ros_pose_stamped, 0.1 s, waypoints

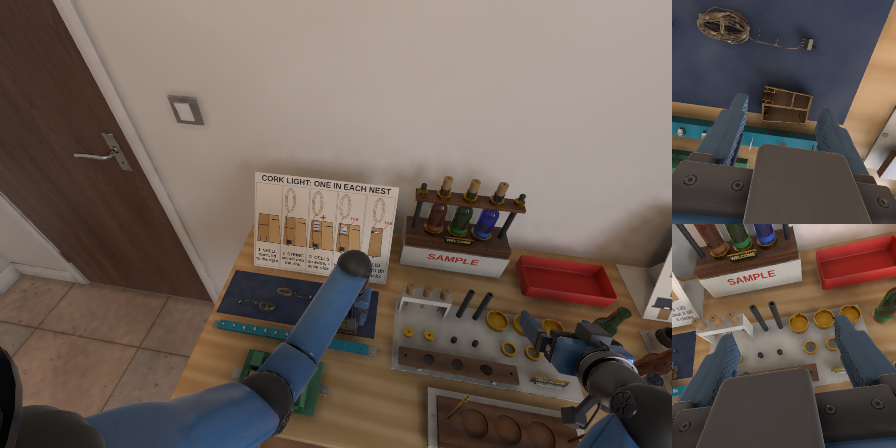R 453 -329 303, 82 0 -57, 0 -100 0, 94. L 536 60 49, -1 4 -100, -5 -100 -4, 68. Base. Camera 110 14 866, 67 12 -73, 18 -98 0
right_pose: {position: {x: 0.4530, y: -0.3285, z: 0.3027}, orientation: {x: -0.887, y: 0.001, z: -0.461, w: 0.000}}
right_gripper: {position: 0.0940}
left_pose: {position: {x: 0.5363, y: 0.0603, z: 0.0495}, orientation: {x: -0.999, y: 0.024, z: 0.003, w: 0.021}}
left_gripper: {position: 0.0678}
base: {forward: 0.0000, left: 0.0000, turn_left: 0.000}

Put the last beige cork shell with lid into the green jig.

right_pose: {position: {x: 0.4523, y: -0.3282, z: 0.3032}, orientation: {x: -0.888, y: 0.001, z: -0.459, w: -0.002}}
left_pose: {position: {x: 0.5409, y: 0.0572, z: 0.0440}, orientation: {x: -1.000, y: 0.023, z: -0.001, w: 0.018}}
base: {forward: 0.0004, left: 0.0000, turn_left: 0.000}
